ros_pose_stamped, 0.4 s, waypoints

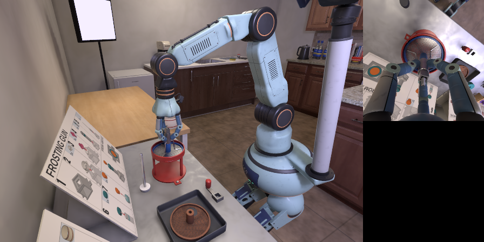R 436 72 161, 0 -1 -100, -28 96 -1, 17, tips 0 -16 146, 14 8 146, -14 8 147. Base. Camera 492 681 498, -16 -89 -42, -98 18 -2
pose: {position: {x: 0.4360, y: 0.0715, z: 0.1607}, orientation: {x: -0.144, y: 0.990, z: -0.003, w: 0.000}}
gripper: {position: 0.0165}
thumb: {thumb_x: 0.0000, thumb_y: -0.0162, thumb_z: 0.1463}
index: {index_x: 0.0143, index_y: 0.0080, index_z: 0.1464}
middle: {middle_x: -0.0141, middle_y: 0.0078, middle_z: 0.1465}
base: {forward: 0.0000, left: 0.0000, turn_left: 0.000}

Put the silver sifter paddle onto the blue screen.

pose: {position: {x: 0.4355, y: 0.0710, z: 0.1609}, orientation: {x: -0.144, y: 0.990, z: -0.003, w: 0.000}}
gripper: {position: 0.0392}
thumb: {thumb_x: 0.0000, thumb_y: -0.0288, thumb_z: 0.1461}
index: {index_x: 0.0251, index_y: 0.0140, index_z: 0.1462}
middle: {middle_x: -0.0257, middle_y: 0.0143, middle_z: 0.1459}
base: {forward: 0.0001, left: -0.0001, turn_left: 0.000}
